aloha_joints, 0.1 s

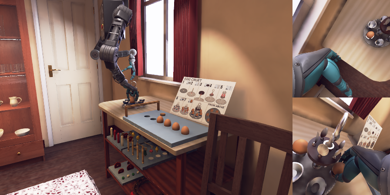R joints -29 31 -61 106 128 73 -73, 110 -127 80, 0 0 -100, 92 -39 0, 36, tips 14 21 124, 24 72 125, 6 71 125, -11 41 59. L joints -39 19 -7 138 9 -104 12, 143 241 243, -70 11 -71, -71 5 70, 96, tips 15 12 123, 21 -106 124, 4 -106 125, -13 -107 122. Torso joints 674. Base. Camera -224 -1690 436, 27 94 -21, 96 -28 -1
[-0.680, 0.325, -0.124, 2.407, 0.160, -1.818, 0.212, 1.00, 0.015, 0.012, 0.123, 0.021, -0.106, 0.124, 0.004, -0.106, 0.125, -0.013, -0.107, 0.122, -0.506, 0.543, -1.067, 1.845, 2.241, 1.280, -1.268, 0.37, 0.014, 0.021, 0.124, 0.024, 0.072, 0.125, 0.006, 0.071, 0.125, -0.011, 0.041, 0.059, 0.674, 0.000, 0.000, 0.000]

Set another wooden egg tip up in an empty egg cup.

[-0.680, 0.325, -0.124, 2.407, 0.161, -1.818, 0.212, 1.00, 0.015, 0.012, 0.123, 0.021, -0.106, 0.124, 0.004, -0.106, 0.125, -0.013, -0.107, 0.122, -0.500, 0.535, -1.066, 1.817, 2.238, 1.265, -1.254, 0.22, 0.014, 0.026, 0.123, 0.023, 0.069, 0.125, 0.006, 0.069, 0.124, -0.011, 0.041, 0.059, 0.674, 0.000, 0.000, 0.000]
